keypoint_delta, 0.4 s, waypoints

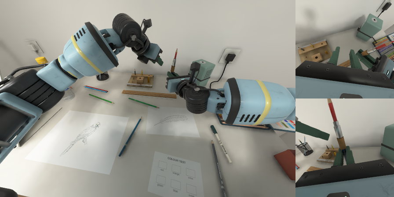R 114 242 436, -23 9 97, 97 1 23, 10. L 46 194 466, 52 67 52, 73 -3 -69, 32. Base. Camera 368, 0 68 73, 100 0 0

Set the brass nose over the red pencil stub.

R499501500510500502491500497 L505586518423496578396493527 B500500500
